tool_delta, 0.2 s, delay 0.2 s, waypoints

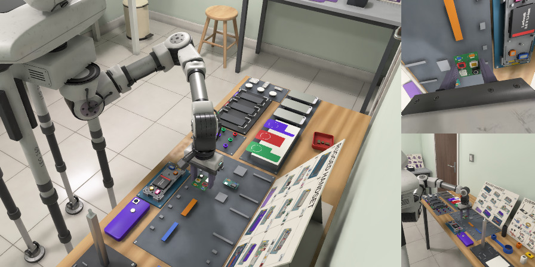R 31 824 731, 1 100 0, -85 1 52, 49. Base. Camera 870, 2 65 76, 100 -3 0

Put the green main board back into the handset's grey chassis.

R505585496499499500490 B500500500
